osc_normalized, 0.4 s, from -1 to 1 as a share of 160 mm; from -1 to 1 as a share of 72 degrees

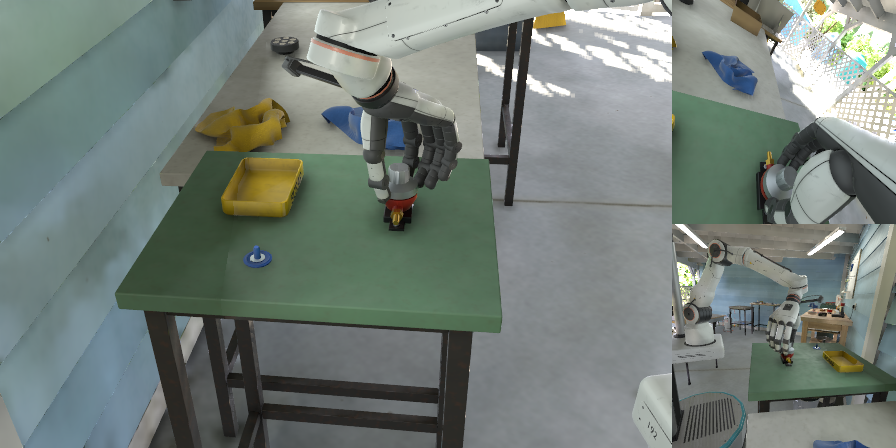R 414 -469 920, -1 1 -100, -73 -68 0, 50, tips 22 31 177, 30 103 178, 5 101 178, -18 98 173, -39 101 155. Camera 602 472 1458, -8 -84 -54, -99 12 -4

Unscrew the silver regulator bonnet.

[-0.003, 0.004, -0.003, 0.006, -0.004, 0.542, 0.48, 0.000, 0.000, 0.000, 0.000, 0.000, 0.000, 0.000, 0.000, 0.000, 0.000, 0.000, 0.000, 0.000, 0.000, 0.000]
